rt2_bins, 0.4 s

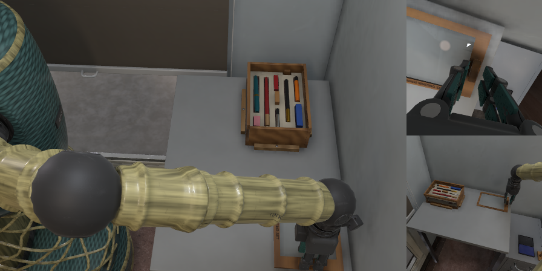R 811 -348 49, 0 0 -100, -7 -100 0, 28. Camera 592 -820 1074, -2 62 -78, 100 1 -1

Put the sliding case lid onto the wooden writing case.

0 128 128 110 128 128 128 190
